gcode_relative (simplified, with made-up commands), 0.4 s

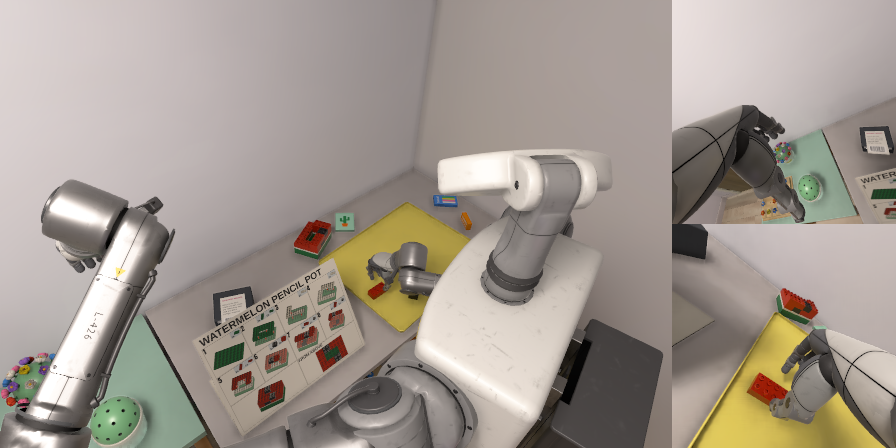R 446 -340 854, 0 0 -100, 97 -24 1, 27, tips 14 21 134, 16 81 136, 7 47 80, -11 44 71. L 607 296 1373, 0 0 -100, -100 0 0, 104, tips 9 10 133, 25 -112 135, 6 -113 135, -11 -113 131. Base. Camera 17 417 1913, 46 -57 -68, -79 -62 -1

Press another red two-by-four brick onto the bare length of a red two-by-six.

T1 G91 G1 X-0.4 Y0.6 Z-5.5 A0.0 B0.0 C0.2 S26.9
T2 G91 G1 X-0.3 Y-0.2 Z0.2
